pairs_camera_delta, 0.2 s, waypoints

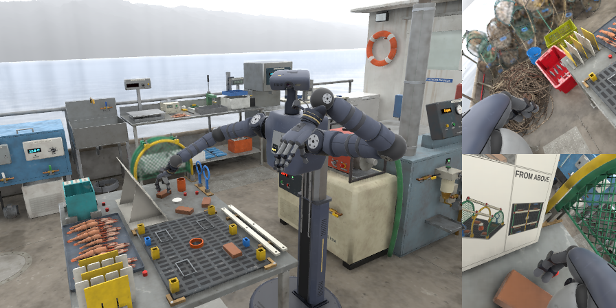R -408 218 2043, 3 96 29, -85 -13 51, 57, tips 15 11 125, 23 83 125, 6 83 125, -10 40 66, -21 40 60. L 194 30 1079, 3 96 29, 87 -17 47, 96, tips 15 12 123, 21 -106 124, 4 -106 125, -13 -107 122, -28 -104 102. Base. Camera 829, -3 -96 -29

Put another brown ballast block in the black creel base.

R: position x=+0 y=+13 z=+4 rotation rx=+0.0 ry=-0.1 rz=+0.1 grip=-7 thumb thumb_x=+0 thumb_y=+6 thumb_z=+0 index index_x=+0 index_y=-4 index_z=+0 middle middle_x=+0 middle_y=-4 middle_z=+0 ring ring_x=+0 ring_y=+0 ring_z=-1 little little_x=+0 little_y=+0 little_z=-1 | L: position x=+0 y=+0 z=+0 | base forward=+0 left=+0 turn_left=+0.0
